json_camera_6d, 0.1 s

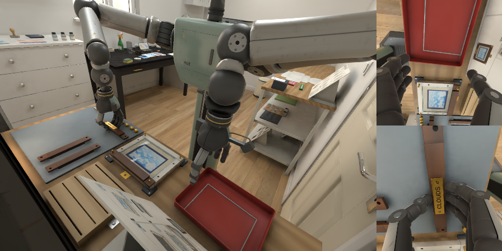R -355 -1 782, -11 82 56, 59 -40 70, 22, tips 0 -21 145, 23 18 146, 0 18 147, -23 18 147. L 52 113 480, -12 83 55, -60 39 -70, 105, tips 0 62 145, 23 -60 147, 0 -61 146, -23 -60 147. Base. Camera 498, 11 -82 -56
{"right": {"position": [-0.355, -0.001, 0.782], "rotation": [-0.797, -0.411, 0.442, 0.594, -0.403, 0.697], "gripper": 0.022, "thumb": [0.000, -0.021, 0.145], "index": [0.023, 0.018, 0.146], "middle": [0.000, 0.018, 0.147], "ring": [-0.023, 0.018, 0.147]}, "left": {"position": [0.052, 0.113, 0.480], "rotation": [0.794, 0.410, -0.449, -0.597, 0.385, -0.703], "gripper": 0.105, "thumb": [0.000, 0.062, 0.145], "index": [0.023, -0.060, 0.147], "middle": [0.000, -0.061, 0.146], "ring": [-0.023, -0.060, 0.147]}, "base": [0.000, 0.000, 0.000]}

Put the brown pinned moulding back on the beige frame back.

{"right": {"position": [-0.353, -0.010, 0.776], "rotation": [-0.797, -0.411, 0.442, 0.594, -0.402, 0.697], "gripper": 0.007, "thumb": [0.000, -0.005, 0.138], "index": [0.023, 0.009, 0.143], "middle": [0.000, 0.009, 0.144], "ring": [-0.023, 0.008, 0.144]}, "left": {"position": [0.052, 0.113, 0.480], "rotation": [0.794, 0.411, -0.449, -0.597, 0.386, -0.703], "gripper": 0.105, "thumb": [0.000, 0.062, 0.145], "index": [0.023, -0.060, 0.147], "middle": [0.000, -0.061, 0.147], "ring": [-0.023, -0.060, 0.147]}, "base": [0.000, 0.000, 0.000]}
